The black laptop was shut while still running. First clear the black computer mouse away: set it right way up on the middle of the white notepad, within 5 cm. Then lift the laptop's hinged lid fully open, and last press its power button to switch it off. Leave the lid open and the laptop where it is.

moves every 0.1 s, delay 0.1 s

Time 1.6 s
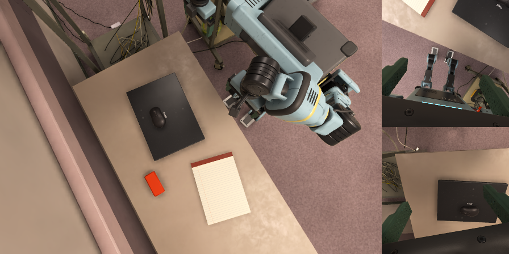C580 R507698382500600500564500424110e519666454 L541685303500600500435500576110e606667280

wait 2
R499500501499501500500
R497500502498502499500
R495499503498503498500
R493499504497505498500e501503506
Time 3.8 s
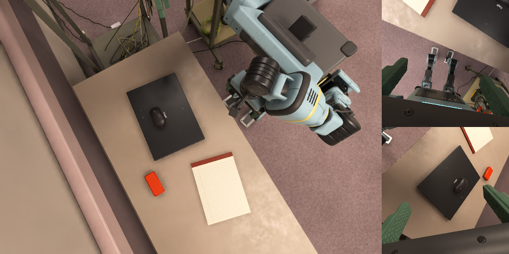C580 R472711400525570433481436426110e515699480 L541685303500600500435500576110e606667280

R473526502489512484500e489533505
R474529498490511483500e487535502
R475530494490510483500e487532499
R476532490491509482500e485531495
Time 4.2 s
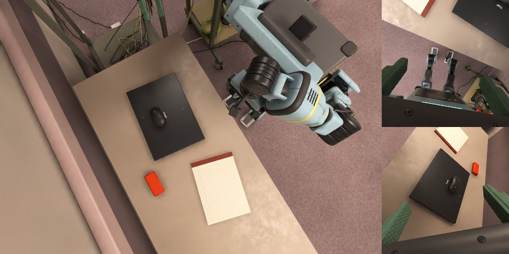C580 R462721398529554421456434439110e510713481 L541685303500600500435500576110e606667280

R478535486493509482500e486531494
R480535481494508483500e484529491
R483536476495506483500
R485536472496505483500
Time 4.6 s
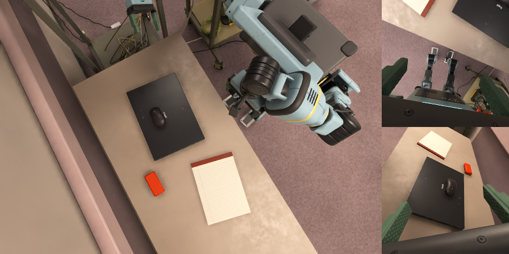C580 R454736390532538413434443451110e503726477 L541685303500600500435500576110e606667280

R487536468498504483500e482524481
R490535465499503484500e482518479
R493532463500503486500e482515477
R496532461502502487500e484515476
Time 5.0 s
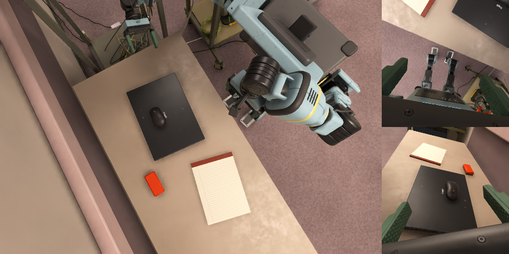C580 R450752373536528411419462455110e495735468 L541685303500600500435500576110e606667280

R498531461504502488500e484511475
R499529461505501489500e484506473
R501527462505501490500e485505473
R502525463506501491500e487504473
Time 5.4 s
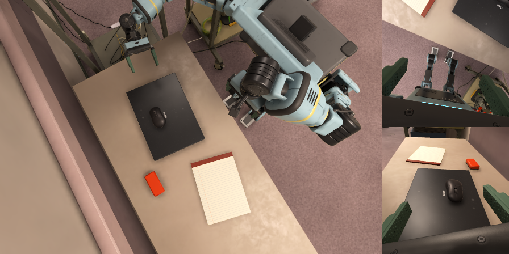C580 R450764356540528413414479454110e488739456 L541685303500600500435500576110e606667280

R503524465507501493500e488500474
R503521467507501495500e488497474
R503519470507500496500e491496476
R502517473508501497500e491494476
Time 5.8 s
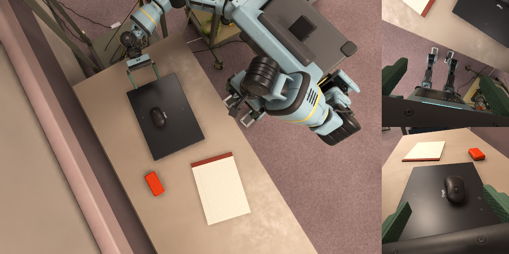C580 R452773342542534416412491453110e483738445 L541685303500600500435500576110e606667280

R502516476508501498500e492493477
R502514479507501499500e494493480
R501512481507501499500e494492479
R500510483507501500500e496491482
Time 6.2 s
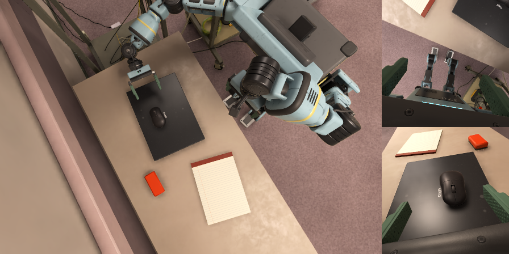C580 R452778334541542419412497453110e480735435 L541685303500600500435500576110e606667280

R499509486507501501500e496491483
R498508488506501501500e497490484
R498506490505501501500
R498504492504501501500
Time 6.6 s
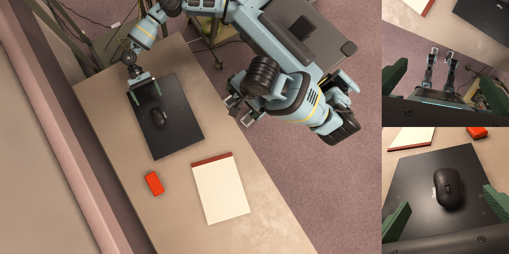C580 R452781329540550423411500454110e479731428 L541685303500600500435500576110e606667280

R498503494504501501500
R498503495503501502500e499493493
R498503496502501501500e499494493
R499501497501501501500
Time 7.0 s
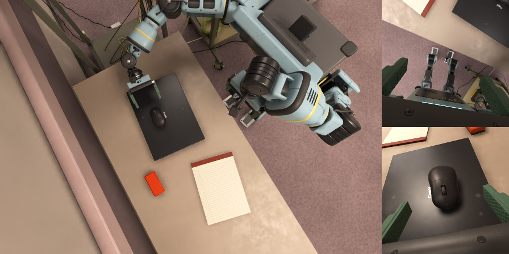C580 R451783327537554424410500456110e478729425 L541685303500600500435500576110e606667280

hold
hold
R505506492500499499484
R511512481500498499500
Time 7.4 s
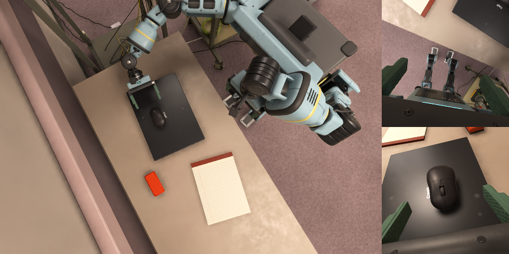C580 R452785324538554425411500455094e478730424 L541685303500600500435500576110e606667280

R518519470500498500500
R520522465499498500500
R518523470
R512521478
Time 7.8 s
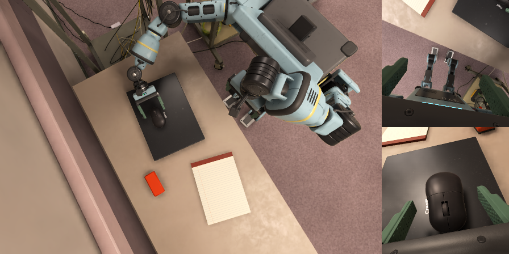C580 R459793312540553425412500453094e478735414 L541685303500600500435500576110e606667280

R507516487
R504512492
R502506496
hold
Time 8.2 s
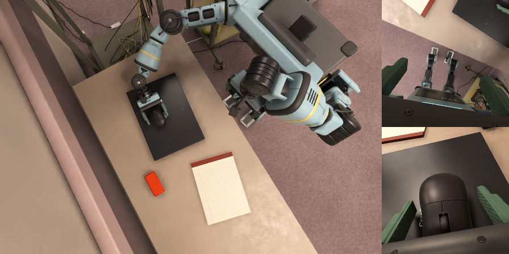C580 R462798308540553425412500453094e479739410 L541685303500600500435500576110e606667280

hold
R500500500500500500468
hold
hold
hold
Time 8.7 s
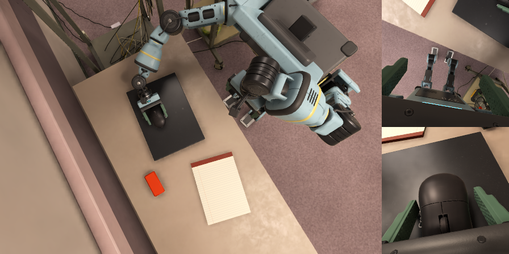C580 R462798308540553425412500453070e479739410 L541685303500600500435500576110e606667280

hold
hold
R500500500500500500493
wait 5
R500500501e500504502
Re501510505
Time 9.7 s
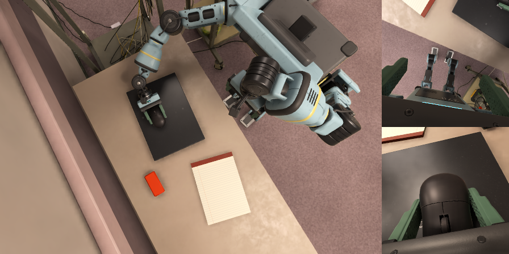C580 R462798308540553425412500453068e479739410 L541685303500600500435500576110e606667280

Re501514505
Re502514505
R500501500501500500500e503514504
Re503515503
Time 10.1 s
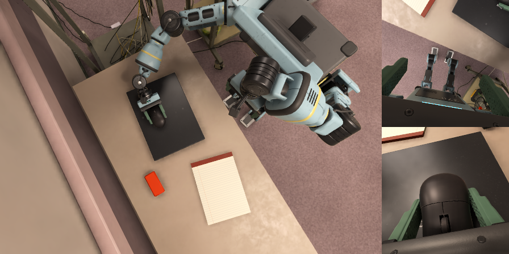C580 R462798308540553425412500453068e480745412 L541685303500600500435500576110e606667280

R501501501e503515503
Re503515503
Re503514501
Re504515500
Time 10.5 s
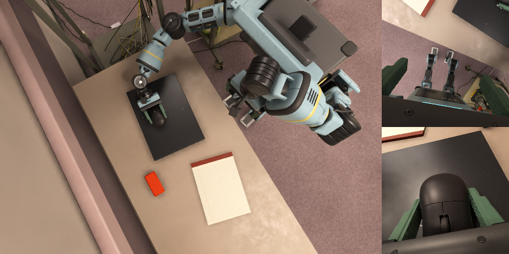C580 R462797308540553425412500453068e481752414 L541685303500600500435500576110e606667280

Re505516499
Re505516499
R500500500e505514499
R501490499e501504501
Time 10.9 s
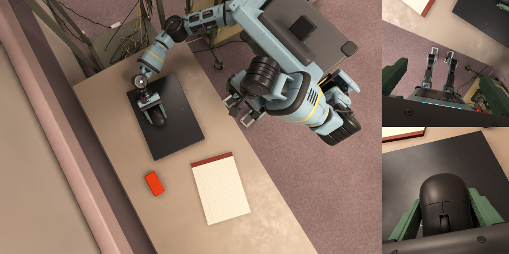C580 R462797308540553425412500453068e483758413 L541685303500600500435500576110e606667280

R503478497
R511468487
R522468477500502500500
R531479467500504499500
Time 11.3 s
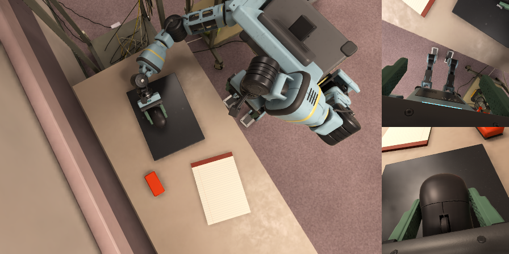C580 R468785302538554425411500455068e482754413 L541685303500600500435500576110e606667280

R534492462500506499500
R536499460500507500500
R537500460500507500500
R537500460499507500500
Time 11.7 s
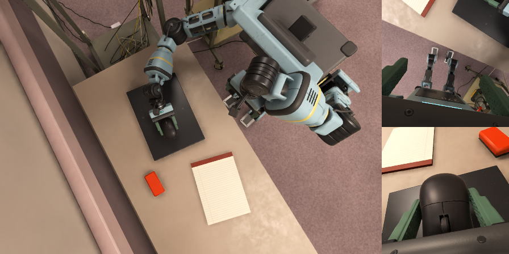C580 R484784285531553421407501464068e483754406 L541685303500600500435500576110e606667280

R536500460499507500500
R537500460500507500500
R537499460500507500500
R536500460500507500500e509487463
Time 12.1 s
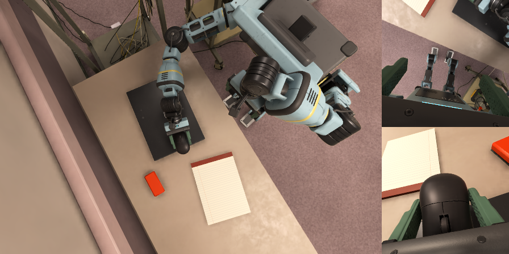C580 R498784270523553418404500472068e485751393 L541685303500600500435500576110e606667280

R536501461500507500500
R536500461500507500500
R536501461501507500500
R536500460500507500500
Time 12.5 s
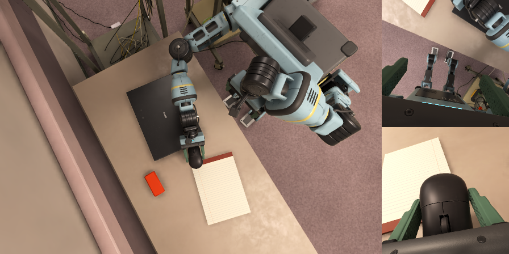C580 R516784251514553417401500483068e492748375 L541685303500600500435500576110e606667280

R536500461500508500500
R537501461500508499500
R536503461500507500500
R535508462500506500500
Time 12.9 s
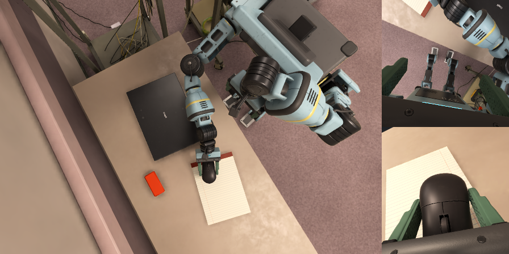C580 R532785234506553415400500493068e507751358 L541685303500600500435500576110e606667280

R533515466500505500500
R523525476e539506476
R513532486
R503531495
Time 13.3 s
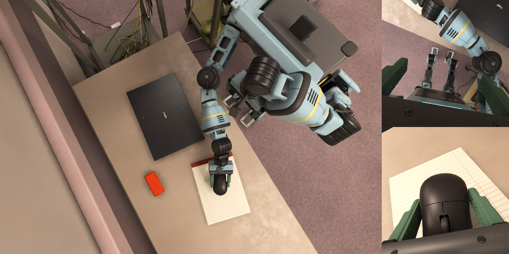C580 R541795225503553415400500496068e524754347 L541685303500600500435500576110e606667280

R501525500
R499517501
R500511500
R499507501
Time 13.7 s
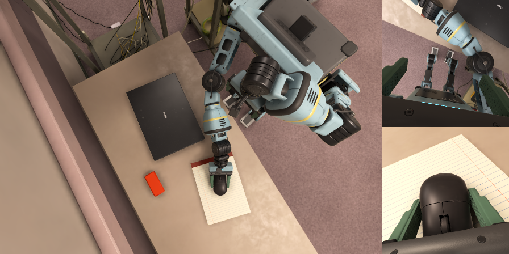C580 R541800224503552414400500496068e528757347 L541685303500600500435500576110e606667280

R499507501
hold
hold
R499504501502500500524
R499501501
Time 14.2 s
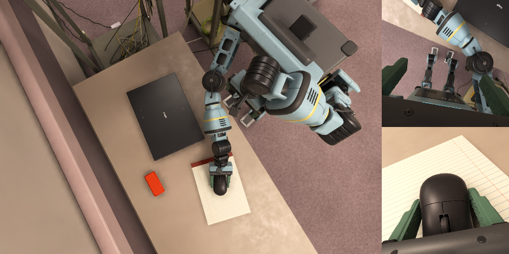C580 R541800224503552414400500496068e528757347 L541685303500600500435500576110e606667280

hold
hold
hold
hold
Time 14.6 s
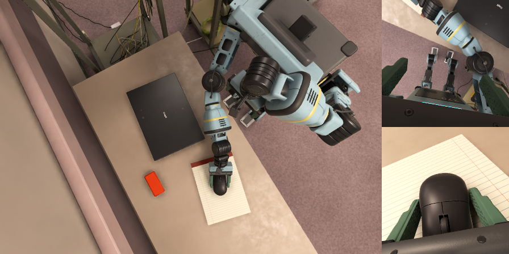C580 R541800225503553415400500496087e527757347 L541685303500600500435500576110e606667280

hold
hold
R500489507
R499478516501500500500
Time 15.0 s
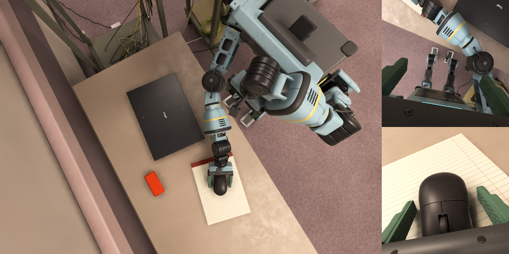C580 R541797227503553415400500496092e525757348 L541685302500600500435500576110e606667280

R497468525501500501500
R497467532503500503500
R491475540506501507500
R485488547509501511460e464483524
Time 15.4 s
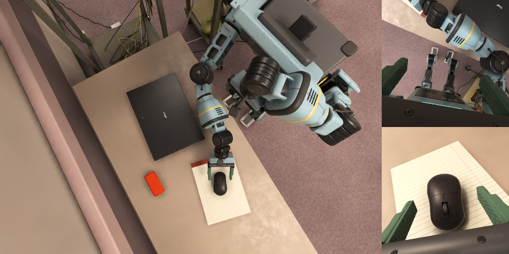C580 R538786242498558419400493497092e510754357 L541685303500600500435500576110e606667280

R481497550511501513460
R480500550512501513463
R480501551512501514500
R479502551512501514500
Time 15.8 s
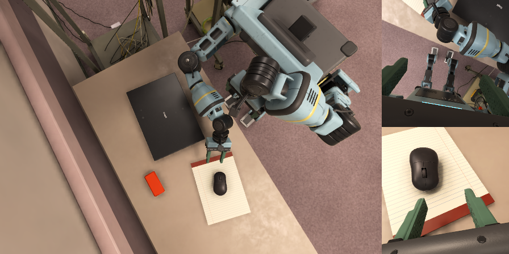C580 R529786264484568429404473496050e497747368 L541685303500600500435500576110e606667280

R479501551512501514500e480481522
R479501551513501514500e482479521
R479501551512501514500e484481521
R479501552512501513500
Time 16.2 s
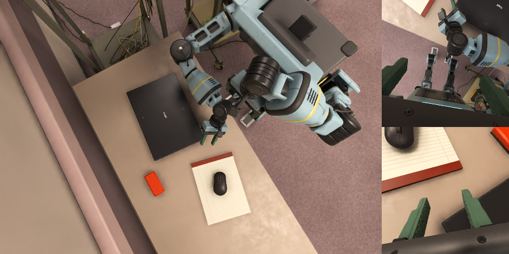C580 R521786282470573439410457493050e489739377 L541685303500600500435500576110e606667280

R479500552512501513500
R479500552513501514500
R479501551513502514500e490486520
R479500551512502514500e491484520
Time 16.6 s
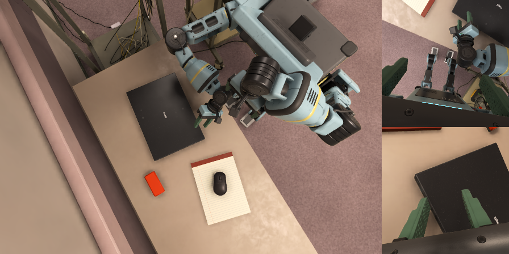C580 R511786307452574454422440485050e484734387 L541685303500600500435500576110e606667280

R479500551512501514500e491486522
R479500551512501514500e493489521
R479505551512502514500e494493520
R480511547512502513500e494498519
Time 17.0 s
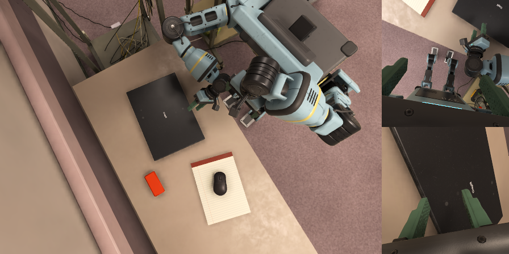C580 R503786326438570464433429477050e481729396 L541685303500600500435500576110e606667280

R485519535508501508500e497506515
R491525521e499511510
R496524510501500501500e500513504
R499519503
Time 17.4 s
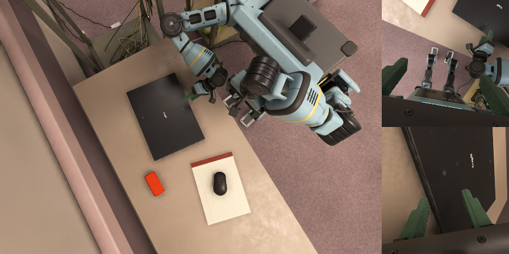C580 R498795336433567469439426473050e480733401 L541685303500600500435500576110e606667280

R500510500
hold
hold
hold
R494500498
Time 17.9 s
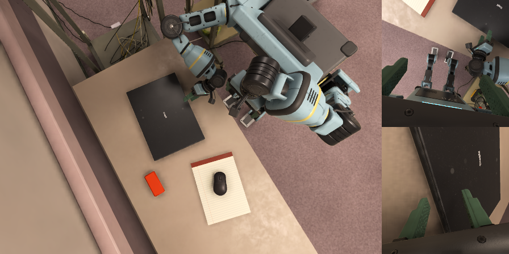C580 R498798336433567470439426472050e480734401 L541685303500600500435500576110e606667280

R488500496
R488500496
R493500497
R497500498
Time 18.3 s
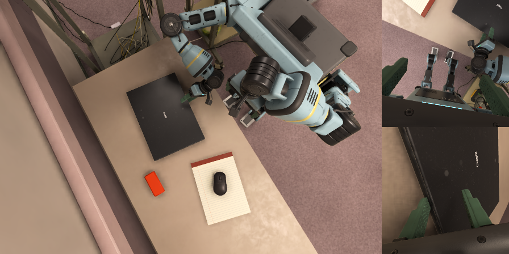C580 R495798335433568470439426472050e479733403 L541685303500600500435500576110e606667280

hold
hold
hold
R498499499
R498498499
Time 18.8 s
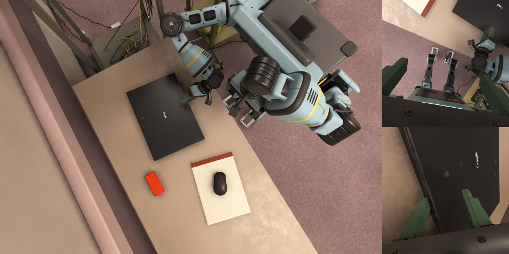C580 R494798335433568470438426472050e479733403 L541685303500600500435500576110e606667280

R497498499
R497498500
R497497500
R498496499
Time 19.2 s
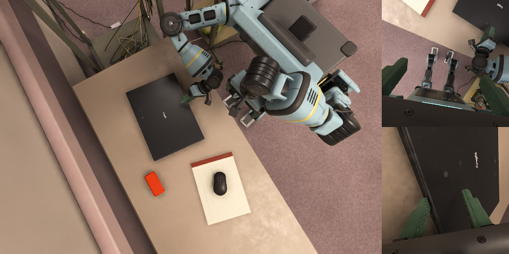C580 R493797335433568470438426472050e479733404 L541685303500600500435500576110e606667280

R499496499
R499496499
R498494499
R498492499
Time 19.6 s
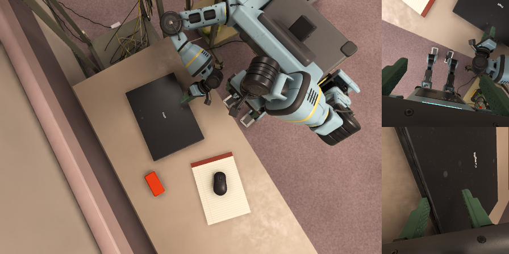C580 R493795334433568470438426472050e479732404 L541685303500600500435500576110e606667280

R498490498
R498490498
R498493499
hold
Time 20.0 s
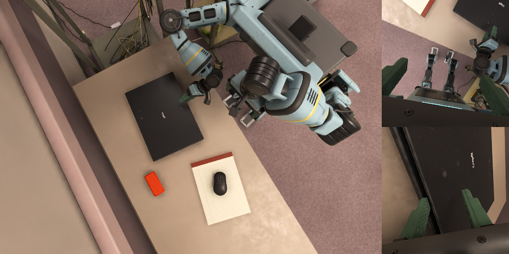C580 R492792334433568470439426472050e479730405 L541685303500600500435500576110e606667280

hold
hold
R497505498
R494510497
R495509498
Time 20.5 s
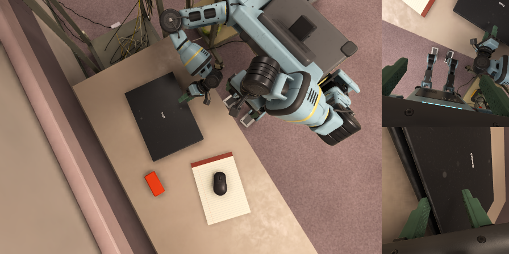C580 R491794333432567470439426472050e479731405 L541685303500600500435500576110e606667280

R498502500
R500491500e500492500
R499481499499500501500e500487501
R497470498498500503500e501483501
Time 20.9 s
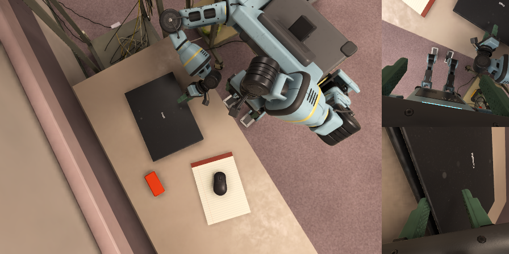C580 R491791333432567470439426472050e479729405 L541685303500600500435500576110e606667280

R495463497498500504500
R492456495498500504500
R488452494498500504500
R484451492497500504500
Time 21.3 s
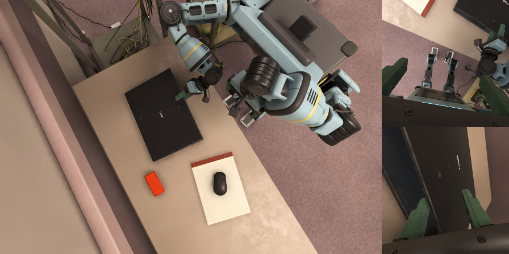C580 R487772331428562468444421474050e479720408 L541685303500600500435500576110e606667280

R480452491497500505500e503476510
R477454490497500505500e504476509
R474456488497500505500
R471459487497500505500
